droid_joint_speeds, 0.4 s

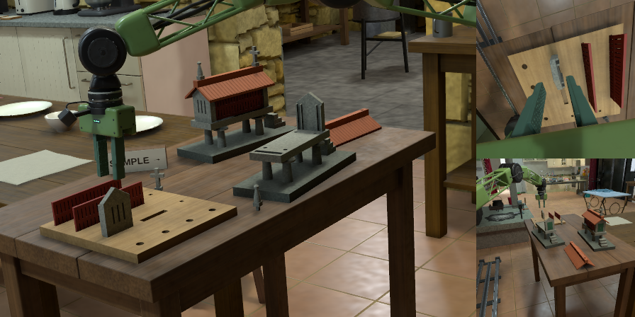R joints -21 69 39 2 69 -38, 1111 404 111, 4 6 -100, 84 -54 0, 35. Torso joints 657. Base. Camera 641 1798 548, 15 -95 -28, -99 -13 -8

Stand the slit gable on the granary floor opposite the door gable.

[0.00, 0.06, 0.06, 0.00, -0.12, -0.01, 0.66, 0.001, 0.000, 0.000, 0.000]
